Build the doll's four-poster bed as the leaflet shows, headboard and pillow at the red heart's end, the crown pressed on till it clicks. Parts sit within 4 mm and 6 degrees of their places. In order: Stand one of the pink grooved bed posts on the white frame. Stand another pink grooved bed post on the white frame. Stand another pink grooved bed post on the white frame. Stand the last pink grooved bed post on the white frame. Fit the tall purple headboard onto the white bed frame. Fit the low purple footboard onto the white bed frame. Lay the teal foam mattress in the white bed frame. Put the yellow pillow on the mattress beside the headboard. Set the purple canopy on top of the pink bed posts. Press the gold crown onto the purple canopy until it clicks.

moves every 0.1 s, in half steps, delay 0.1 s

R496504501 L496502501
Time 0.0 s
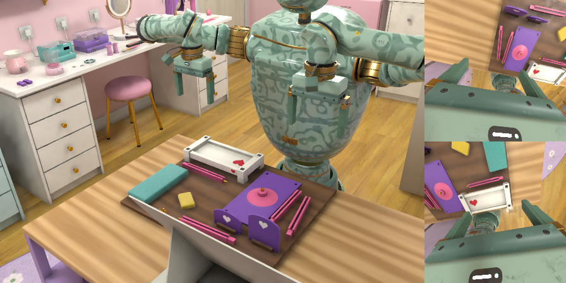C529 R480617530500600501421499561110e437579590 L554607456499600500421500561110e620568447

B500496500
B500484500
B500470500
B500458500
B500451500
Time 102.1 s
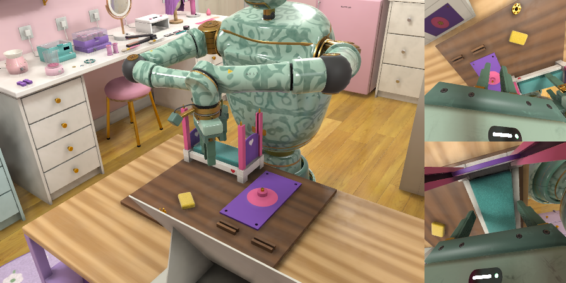C529 R492661535500600499559501581092e425605572 L491632466500600499473501596022e559578468

R455454429503464501500 L494506499
R446460428500462500500 L491512504
R432474435500462500500 L481532511
R415486446500462500500 L467554520500500500540
R404496468500460500500 L456576527500500500540
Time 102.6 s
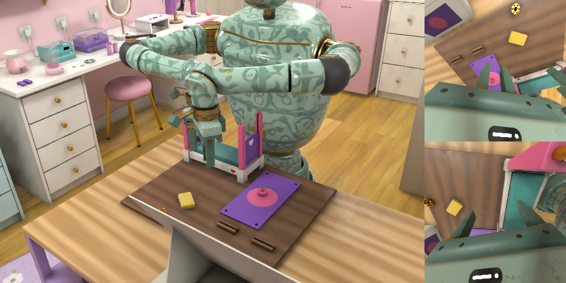C529 R480649519500600500531500595092e425592570 L489635468500600499473501596022e557579468

R400500488498460501500 L449590532500500500540
R397502505498462501500e482486534 L446594534500500500520
R397500512500462500500e483486536 L448594533
R404502514501466502500e487484531 L452582530
R419502512501470502500 L462566523
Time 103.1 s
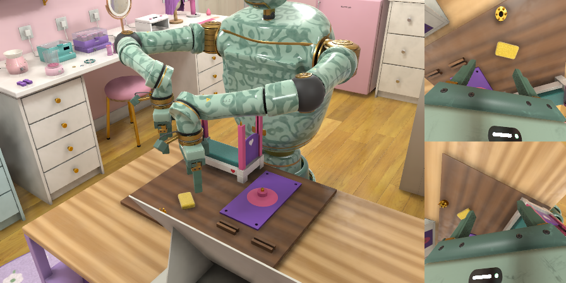C529 R455647516501600500496500600092e419588581 L477657476501600500473500596082e545592473

R441502509500478500500 L473544513
R462502504500486500500 L483526504
R481504501 L489512502
R493504500 L494506499
hold
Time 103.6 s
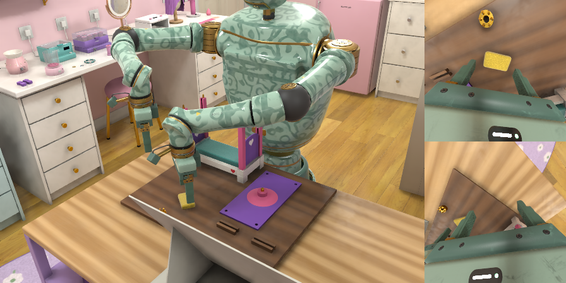C529 R441647517501600500479500598092e416587587 L472667480500600500473500596082e539599477

hold
L494508499
L492516498
L490528500
L489538502
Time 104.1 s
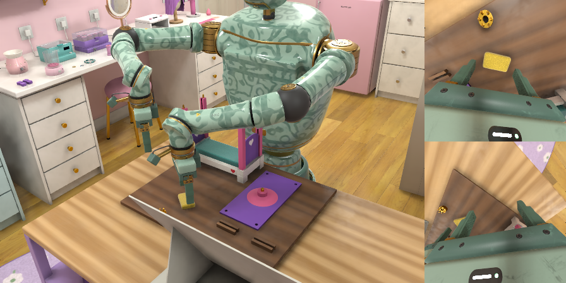C529 R441647518500600500479500598092e416587587 L472668480500600499473501596082e539600477

L492538503
L494530499
L496520498
hold
L494504499
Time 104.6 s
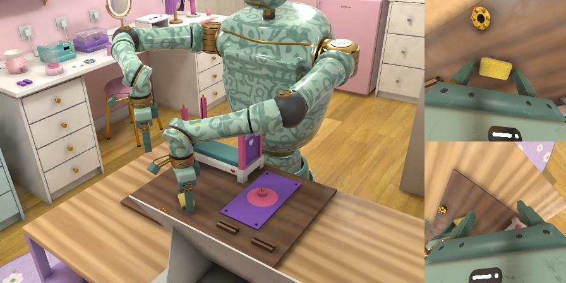C529 R441647518500600500479500598092e416587587 L471675480500600500473500596082e538604478

L494502499500500500460
L494502499500500500460
L496504498500500500460
L496504498500500500490
L496504498500500500490
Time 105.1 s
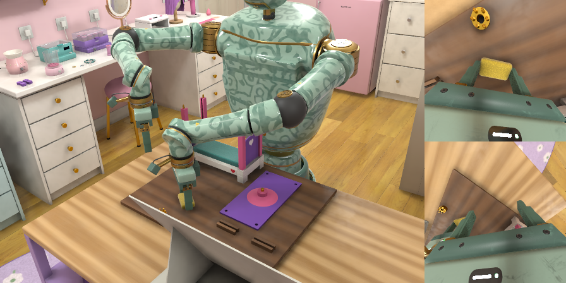C529 R441647518500600500479500598092e416587587 L471675480500600500473500596063e538604478

L494504499500500500490
hold
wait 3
L496496498
L497486499
L499466503502504499500
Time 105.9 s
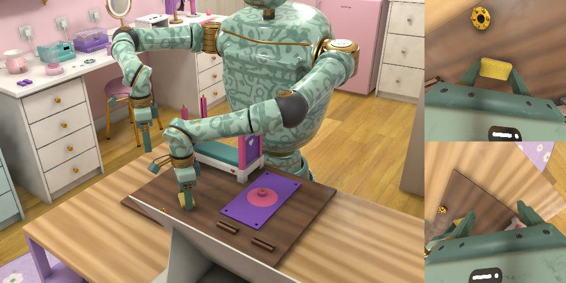C529 R441647518500600500479500598092e416587587 L471674480499600499472500596063e538604478

L504446509502512499500
L517430522499522498500
L528422534499532498500
L537424545501538497500
L542434551503540498500
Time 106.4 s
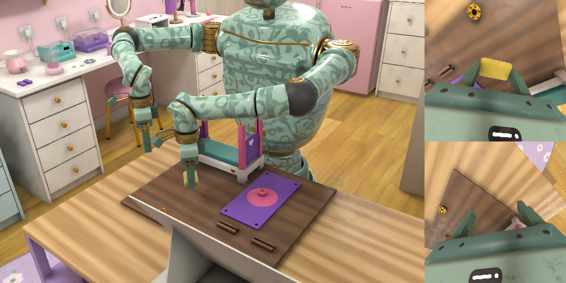C529 R441647518500600500479500598092e416587587 L476657486499600499491501600063e542595474

L548452557503538498500
L554468565501538497500
L561484572501540497500
L564498577501540497500
L565512574502538499500
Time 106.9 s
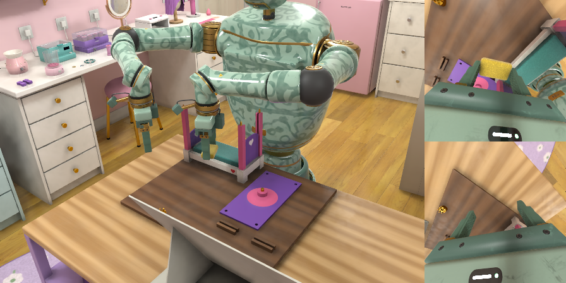C529 R441647518500600500479500598092e416587587 L491647503499600499526501597063e550586470

L562526574503538498500
L559540569502538496500
L550548560501536497500
L536542546502526499500
L521528527502516499500
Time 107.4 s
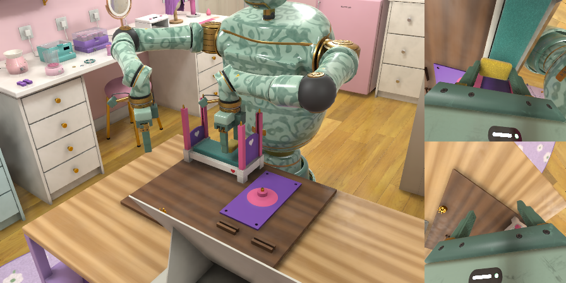C529 R441647518500600500479500598092e416587587 L507655520500600499556501583063e552590469

L509514513
L501506504
hold
L496504498500502500500
hold
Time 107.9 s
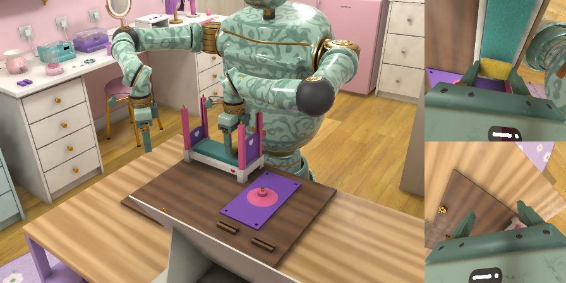C529 R441647518500600500479500598092e416587587 L509657523500600500560500580063e551592469

L497502499500500500500
hold
L497504499
L498506497
L501508494
L503508493
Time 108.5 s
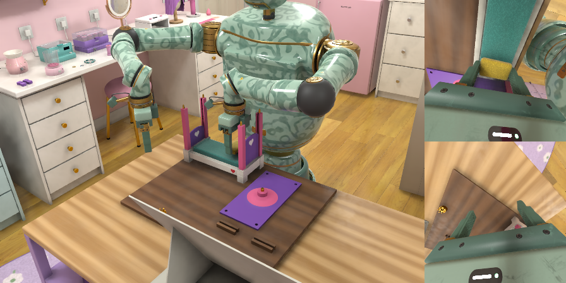C529 R441647518500600500479500598092e416587587 L509657522500600500560500580063e552593469

L504508495
L504510495
L504510492499500498500
L504510492
L504510492
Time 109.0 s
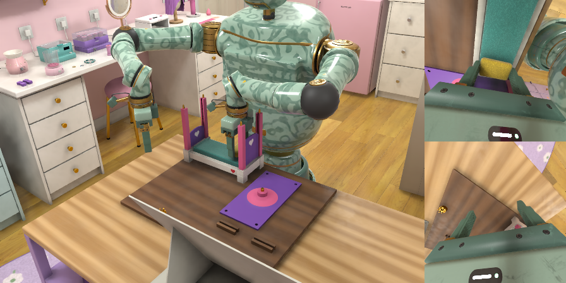C529 R441647518500600500479500598092e416587587 L511659521500600499560500580063e554594468

L504510495498500501500
L504510495
L501512497
L498514497
L496514498
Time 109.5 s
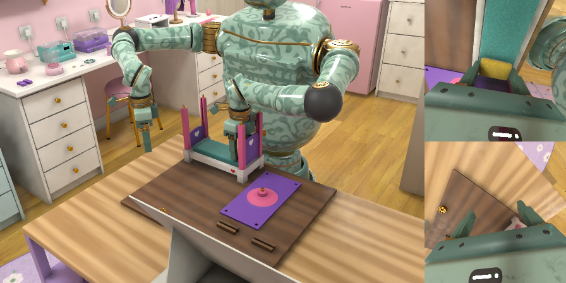C529 R441647518500600500479500598092e416587587 L513661520500600499560501580063e556595467

L497512499
L497502499
hold
hold
hold
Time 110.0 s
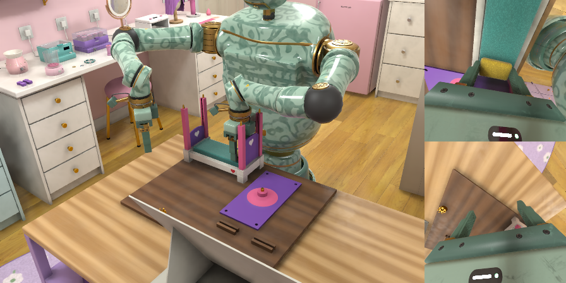C529 R441647518500600500479500598092e416587587 L513662520500600499560501580063e556596467

hold
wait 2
L494502499499500498514
L494500499499500498513
L497494499
L497468499
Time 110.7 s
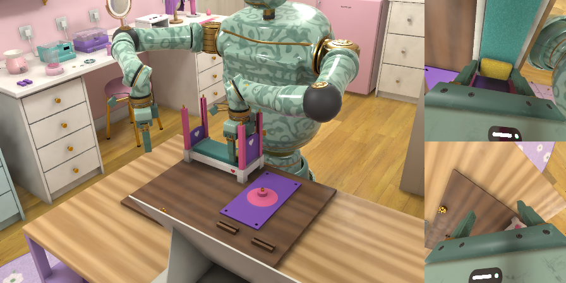C529 R441647518500600500479500598092e416587587 L513662520500600498560501580076e555595467

L497440499500500500476
L494414499
L494400499502500499500
L496392498
L498394497e547422502
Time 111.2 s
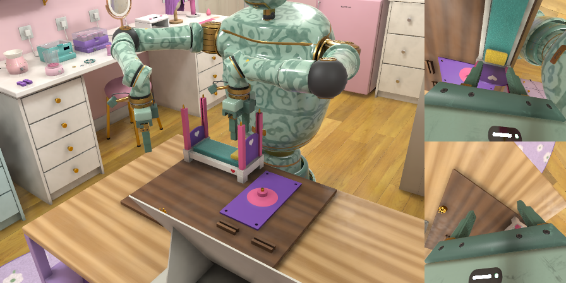C529 R441647518500600500479500598092e416587587 L513641520500600499560501580052e557580468

L499402488e553436500
L503416476
L509432460
L514446445
L520462429
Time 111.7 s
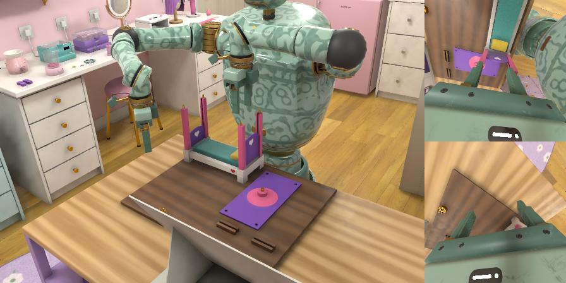C529 R441647518500600500479500598092e416587587 L515618514500600499560501580052e566564470

L524478418
L528496409
L529512408501500497500
L526530417
L521546431
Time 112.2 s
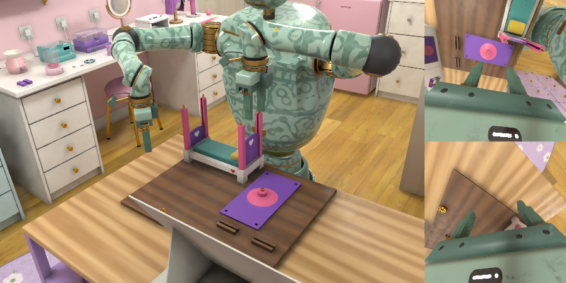C529 R441647518500600500479500598092e416587587 L523615492500600500561500580052e583567466

L515564447
L510578462
L504592478
L500604490
L498612497500502500500
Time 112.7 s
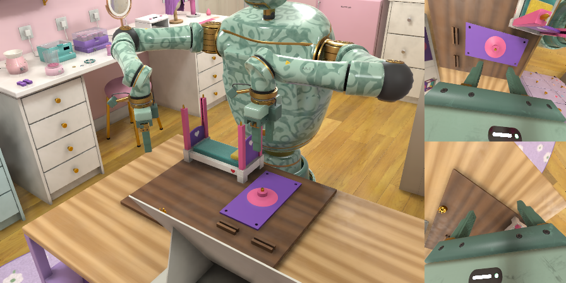C529 R441647518500600500479500598092e416587587 L527634481501600500560500580052e591581462

L498612501e531580499
L498602501
L497588499
L497564499
L497540502
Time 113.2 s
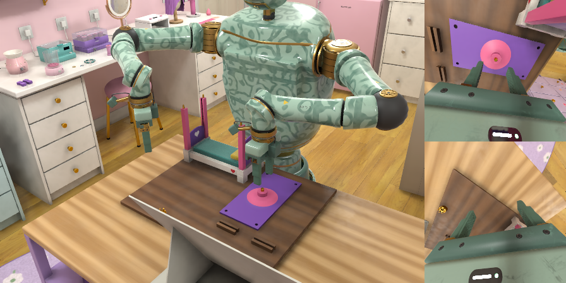C529 R441647518500600500479500598092e416587587 L527660481501600500561499579052e592599461

L496518501
hold
hold
hold
L497506499
L496512501
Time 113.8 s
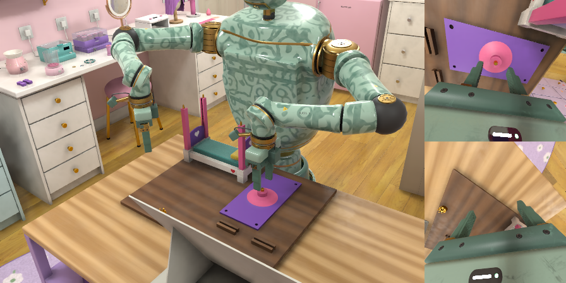C529 R441647518500600500479500598092e416587587 L527663481500600500561500579052e592602462

L494522502
L493530504
L495534503
L496534501
L496528501
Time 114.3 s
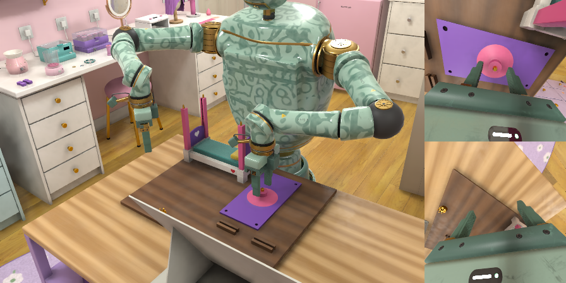C529 R441647518500600500479500598092e416587587 L526669482500600500561500579052e591605462

L497518499
L497510499
hold
hold
L497502499501500502460
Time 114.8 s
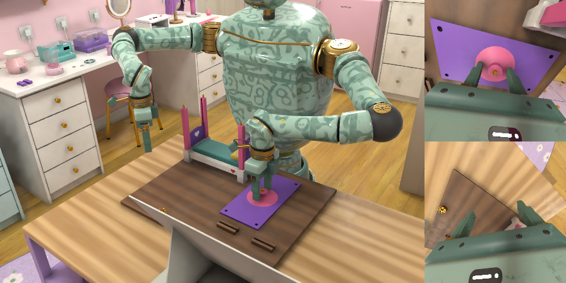C529 R441647518500600500479500598092e416587587 L526672482500600500561500579052e591608462

L497502499501500502460
L497502499500500500460
hold
L496502501
hold
hold
